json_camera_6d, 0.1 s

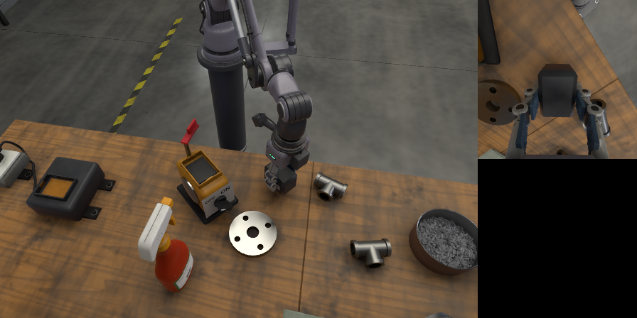R 100 42 756, 1 56 83, 79 -51 33, 47. Camera 685, -5 -60 -80
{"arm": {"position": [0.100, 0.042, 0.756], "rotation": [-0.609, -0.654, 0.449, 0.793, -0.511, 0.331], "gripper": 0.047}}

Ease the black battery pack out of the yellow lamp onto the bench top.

{"arm": {"position": [0.100, 0.052, 0.769], "rotation": [-0.609, -0.654, 0.448, 0.793, -0.511, 0.332], "gripper": 0.038}}
